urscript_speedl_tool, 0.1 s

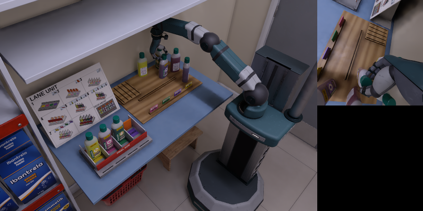R 32 984 1362, 58 80 16, -77 60 -22, 32, tips 14 18 125, 22 64 125, 4 65 125. Base. Camera 2022, 1 72 69, 100 -1 0

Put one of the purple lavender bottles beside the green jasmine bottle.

speedl(in_tool([-0.012, 0.006, -0.007, -0.01, 0.87, 1.17]), a=5)
rq_move(211)
set_thumb([0.000, 0.000, 0.000])
set_index([0.000, 0.000, 0.000])
set_middle([0.000, 0.000, 0.000])
set_base([0.000, 0.000, 0.00])
